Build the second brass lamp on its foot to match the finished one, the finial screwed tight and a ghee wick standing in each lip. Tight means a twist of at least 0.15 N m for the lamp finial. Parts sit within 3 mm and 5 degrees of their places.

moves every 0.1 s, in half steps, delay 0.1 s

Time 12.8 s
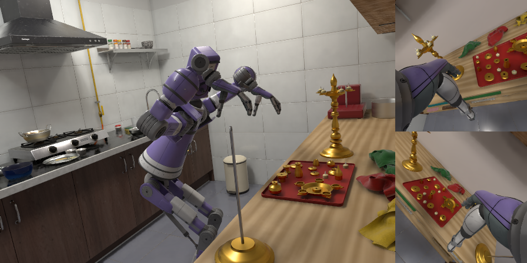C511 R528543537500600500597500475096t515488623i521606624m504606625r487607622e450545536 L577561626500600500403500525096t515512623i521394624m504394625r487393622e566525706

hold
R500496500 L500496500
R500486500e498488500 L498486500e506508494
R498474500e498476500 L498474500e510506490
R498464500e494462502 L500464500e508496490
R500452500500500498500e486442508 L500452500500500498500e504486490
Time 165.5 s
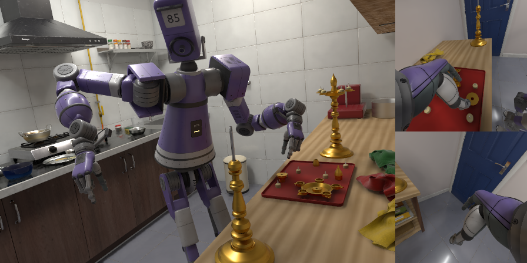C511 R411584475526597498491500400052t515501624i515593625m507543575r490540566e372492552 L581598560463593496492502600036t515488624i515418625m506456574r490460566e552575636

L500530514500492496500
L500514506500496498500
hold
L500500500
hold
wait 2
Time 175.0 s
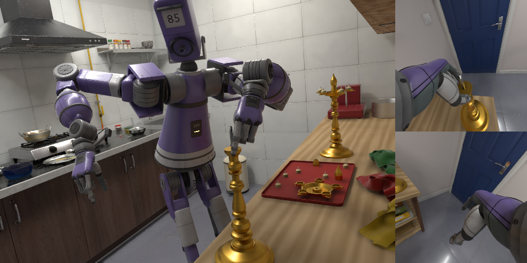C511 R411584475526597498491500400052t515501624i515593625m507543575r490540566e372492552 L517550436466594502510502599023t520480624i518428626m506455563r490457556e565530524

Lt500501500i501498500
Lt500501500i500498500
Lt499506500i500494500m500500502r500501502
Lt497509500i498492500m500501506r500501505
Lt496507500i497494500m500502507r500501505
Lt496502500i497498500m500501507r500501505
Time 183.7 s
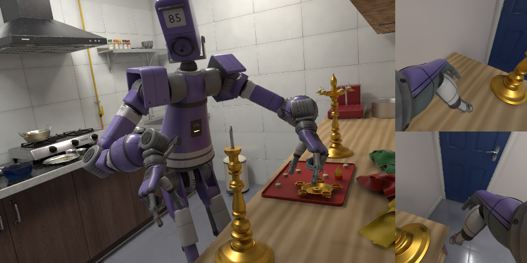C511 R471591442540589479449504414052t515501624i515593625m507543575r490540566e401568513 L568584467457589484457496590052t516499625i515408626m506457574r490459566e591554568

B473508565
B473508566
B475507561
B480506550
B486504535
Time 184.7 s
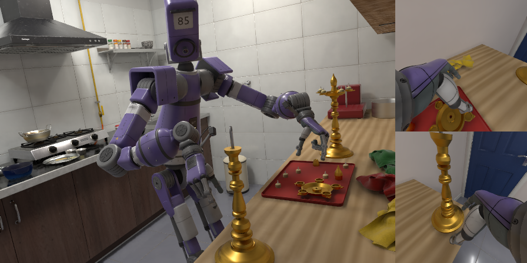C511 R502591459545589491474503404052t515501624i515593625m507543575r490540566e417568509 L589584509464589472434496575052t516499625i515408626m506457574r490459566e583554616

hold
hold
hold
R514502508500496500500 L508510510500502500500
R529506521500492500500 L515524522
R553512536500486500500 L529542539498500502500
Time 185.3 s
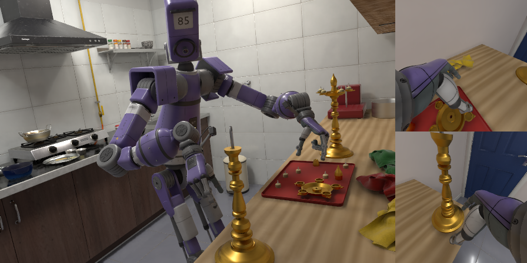C511 R503591461545589492475503403052t515501624i515593625m507543575r490540566e418569509 L590585511463589473435496576052t516499625i515408626m506457574r490459566e583554618

R573516546500480500500 L538556553498496504500
R590520559500474500500 L550568570498484502500
R602522567500470500500e568528500 L556570580498474500500
R606522571500470500500e572526502 L552564578500472500500
R608522571500468500500e578524506 L546554569502474498500
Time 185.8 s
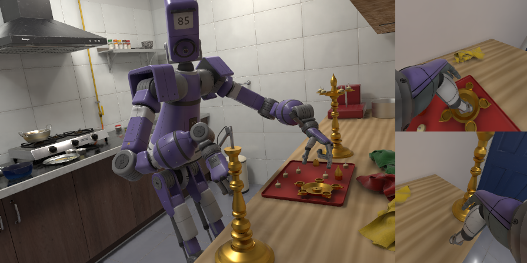C511 R525596475545589501496503400052t515501624i515593625m507543575r490540566e435577509 L602601527466588467426497567052t516499625i515408626m506457574r490459566e580558634

R608522569500468498500e578522510 L533538549502480498500
R608524569502470498500e580518512 L521526533502486498500
R606524569502470500500e582514514 L512512516502492500500
R608522571500468500500e584508517 L506504508
R608524571500470500500e582504516
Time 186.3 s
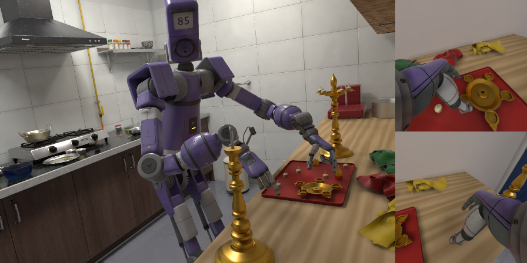C511 R551602492543589513521504402052t515501624i515593625m507543575r490540566e452581512 L608608537472589464418497557052t516499625i515408626m506457574r490459566e579559640

R604522567500472498500 L500500500
R594520563500472498500
R582518555500476498500
R561514540502482500500
R537508525502490500500
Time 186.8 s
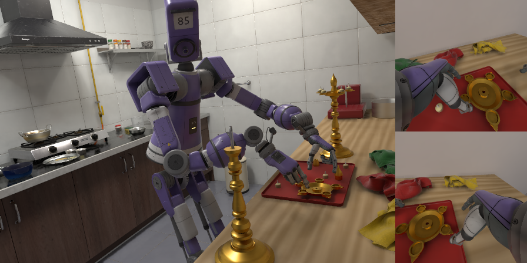C511 R577607509539589523545503411052t515501624i515593625m507543575r490540566e472580517 L609608537471589464417496556052t516499625i515408626m506457574r490459566e579559640

R520504511
R506504504500498498500
R502500502
R500500500
hold
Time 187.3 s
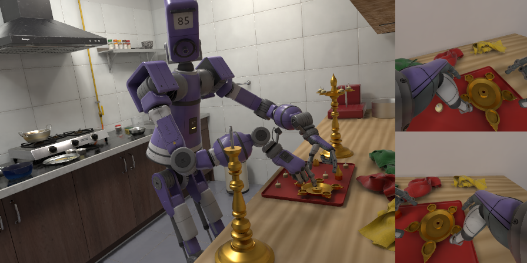C511 R582608513538589525550503413052t515501624i515593625m507543575r490540566e477580518 L608608537471589464418496556052t516499625i515408626m506457574r490459566e579559640

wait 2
R504512504 L496512496
R510524508 L492526494
R512534510 L488536492
R514536510e508500508 L490538490
R512538510 L488538490
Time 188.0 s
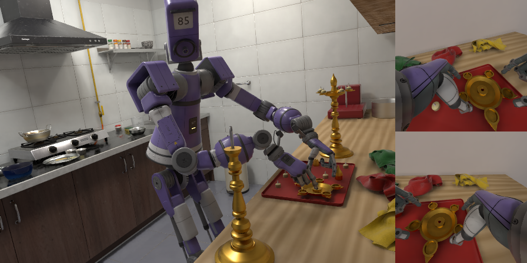C511 R584613514538589525550503413052t515501624i515593625m507543575r490540566e478580520 L607613536471589464418496556052t516499625i515408626m506457574r490459566e577561638

R510536508 L492534492
R506532508 L492532494
R506526506 L494526494
L496516496
R502506502
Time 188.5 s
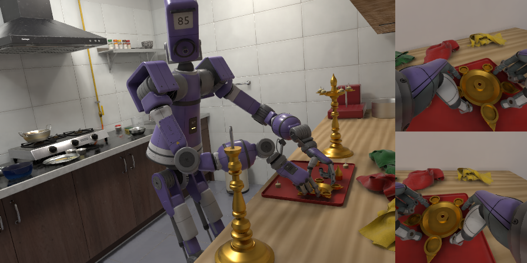C511 R586622517538589525550503413052t515501624i515593625m507543575r490540566e480581523 L605622534471589464418496556052t516499625i515407626m506457574r490459566e574565635

hold
Rt500503500i500497500 Lt500498500i500501500
Rt500505500i500495500 Lt500496500i500504500
Rt500505500i500495500
Rt500505500i500495500 Lt500496500
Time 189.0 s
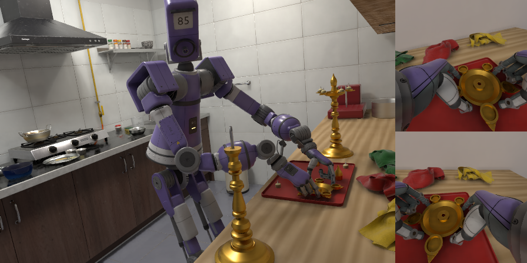C511 R586622517538589525550503413049t515503624i515590625m507543575r490540566e480581523 L605622534472589464417496556050t515497625i515408626m506457574r490459566e574565635

Rt500505500i500495500 Lt500496500i500504500
Rt500505500i500495500 Lt499496500i499504500
Rt500504500i500495500 Lt499496500i499505500
Rt500504500i500495500 Lt500496500i499505500
Rt500504500i500495500
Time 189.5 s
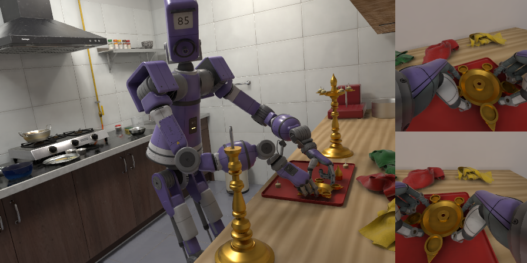C511 R586622517538589525550503413038t515510624i515582625m507543575r490540566e480581523 L605622534472589464417497556042t514491625i515411625m506457574r490459566e574565635

Rt500504500i500495500 Lt501502500i500505500
Rt501504500i500501500 Li500505500
Rt501504500i500501500 Li500505500
Rt501504500 Lt500501500i500505500
Rt501505500 Lt500501500i500505500
Li500505500
Rt501505500 Li500505500
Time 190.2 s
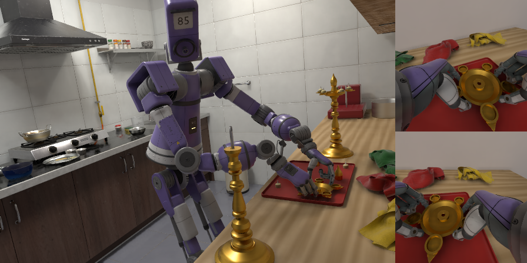C511 R586622517538589525550503413033t514514624i515581625m507543575r490540566e480581523 L605622534472589464417496556041t515493625i515418625m506457574r490459566e574565635

Lt500499500i500502500
L498502500t500494500i500506500m500500499r500500499
Rt501504500 Lt500491500i500508500m500500497r500500497
hold
Rt502504500 Lt501493499i500510499m500500497r500500497
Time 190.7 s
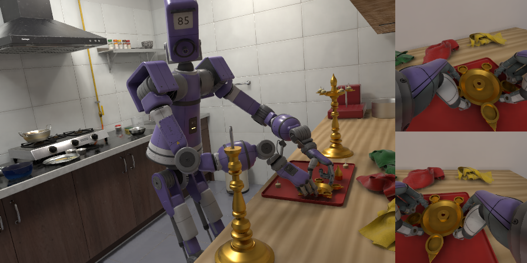C511 R586622517538589525550503413031t513516624i515581625m507543575r490540566e480581523 L605622534472589464417497556034t514487625i515420626m506457572r490459563e574565635

Rt502505500 L498502500t501493499i500510499m500500497r500500497
Lt502493500i501511499m500500497
L498502500500500500500t502493500i501510499m500500497r500500497
Rt502505500 Lt502493500i501510499m500500497r500499497
Lt501493499i501510499m500500497
